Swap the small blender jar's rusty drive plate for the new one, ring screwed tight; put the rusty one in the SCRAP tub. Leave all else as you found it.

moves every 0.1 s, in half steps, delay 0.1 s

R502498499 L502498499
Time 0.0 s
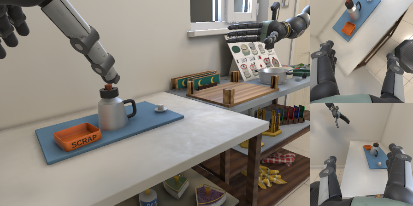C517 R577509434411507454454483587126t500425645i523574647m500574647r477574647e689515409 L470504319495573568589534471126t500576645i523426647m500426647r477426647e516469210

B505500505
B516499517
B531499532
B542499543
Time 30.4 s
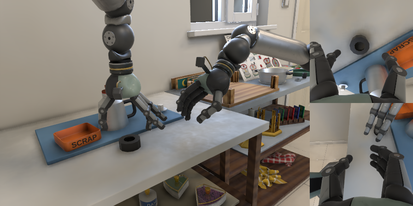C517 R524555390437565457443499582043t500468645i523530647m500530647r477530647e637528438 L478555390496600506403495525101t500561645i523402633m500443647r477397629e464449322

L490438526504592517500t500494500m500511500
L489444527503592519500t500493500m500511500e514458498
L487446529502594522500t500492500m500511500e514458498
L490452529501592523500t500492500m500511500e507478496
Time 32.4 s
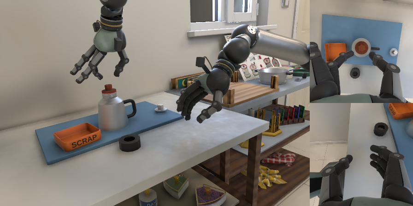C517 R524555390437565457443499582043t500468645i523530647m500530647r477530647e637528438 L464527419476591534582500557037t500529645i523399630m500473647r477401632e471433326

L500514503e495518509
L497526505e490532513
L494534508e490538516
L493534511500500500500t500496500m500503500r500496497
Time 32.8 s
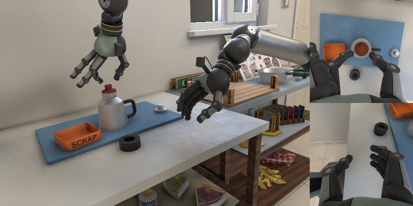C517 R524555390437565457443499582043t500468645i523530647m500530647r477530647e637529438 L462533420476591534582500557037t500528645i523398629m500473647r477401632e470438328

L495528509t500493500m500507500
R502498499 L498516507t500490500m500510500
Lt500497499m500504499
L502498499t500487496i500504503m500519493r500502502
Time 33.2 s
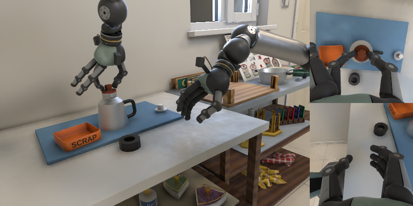C517 R524555390437565457443499582043t500468645i523530647m500530647r477530647e637529438 L462537422476591534582500557023t500521645i523398629m500481646r477398629e469441330

Lt500476490i500506505m500534483r500506505
Lt500474488i500506505m500536480
Lt500474487i500506505m500534480r500506505
Lt500474487i500506505m500536479r500506505
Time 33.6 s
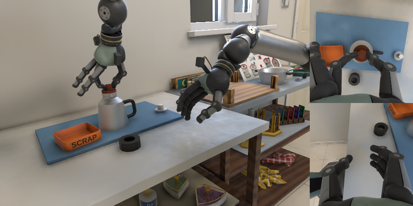C517 R524555390437565457443499582043t500468645i523530647m500530647r477530647e637529438 L462537422476591534582500557015t500518644i523404634m500486645r477403634e469441330

Lt500473487i500507505m500537478r500506505
Lt500473486i500507504m500538477
L500496500t500472486i500507504m500539476r500503502
Lt500472485i500507504m500540474r500502501
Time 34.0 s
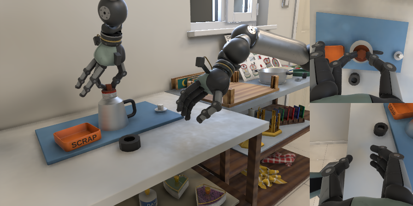C517 R524555390437565457443499582043t500468645i523530647m500530647r477530647e637529438 L461537422476591534582500557014t500517644i523412640m500485645r477409639e469441330

Lt500471484i500507504m500541473r500502501
Li500507504r500503502
Lr500505503
L502496499
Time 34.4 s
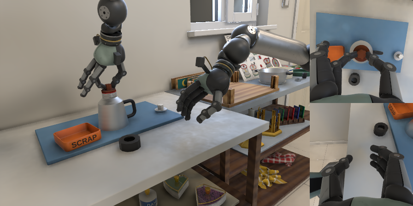C517 R524555390437565457443499582043t500468645i523530647m500530647r477530647e637529438 L461537422476591534582500557014t500517644i523420644m500485645r477412641e469441330

L502486499
L500478497
L493480485499492498500i500501500r500502501
L480490470497482497500
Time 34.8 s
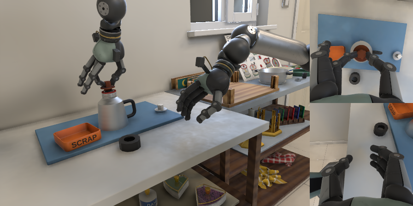C517 R524555390437565457443499582043t500468645i523530647m500530647r477530647e637529438 L460534421476591533581500559014t500517644i523421645m500485645r477416642e470440328

L462508451497464497500e489516486
L448528434496444495500i500501500r500502501e483534488
L443544425497430497500
L444552429498426501500
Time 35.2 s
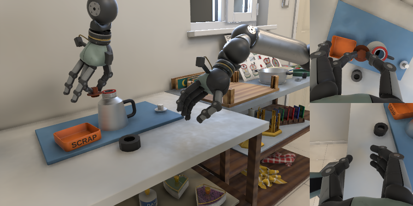C517 R524555390437565457443499582043t500468645i523530647m500530647r477530647e637528438 L450539408468593520553500585014t500517644i523423645m500485645r477418643e467445325

L452560436499432506500
L461558449501444507500
L476546468501464504500
L491530486501482504500
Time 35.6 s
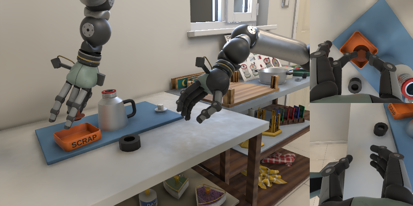C517 R524555390437565457443499582043t500468645i523530647m500530647r477530647e637528438 L440552397460591505514501599014t500517644i523423645m500485645r477418644e465452328

L501514494500492503500
hold
L503498500
hold
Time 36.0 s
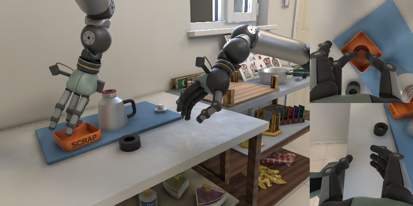C517 R524555390437565457443499582043t500468645i523530647m500530647r477530647e637528438 L440554396459591503510501599014t500517644i523423645m500485645r477418644e466453329

L502500499
L502506499
L502514499
L503526500
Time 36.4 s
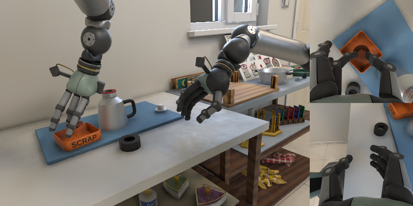C517 R524555390437565457443499582043t500468645i523530647m500530647r477530647e637528438 L440556396459591503510501599014t500517644i523423645m500485645r477418644e466455330

L501534502
L500534500
L502526499t500477489m500533481r500501500
L504516499t500492497m500512495
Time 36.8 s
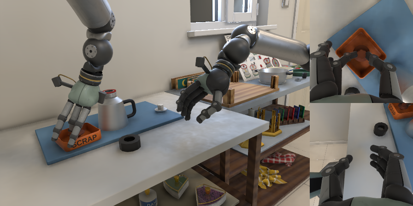C517 R524555390437565457443499582043t500468645i523530647m500530647r477530647e637528438 L440563397459591503510501599014t500517644i523423645m500485645r477418644e465459332

L503510500t500501500m500500501r500499500
Lm500499500r500499500
L502500499t500501500
Lt500501500m500500499
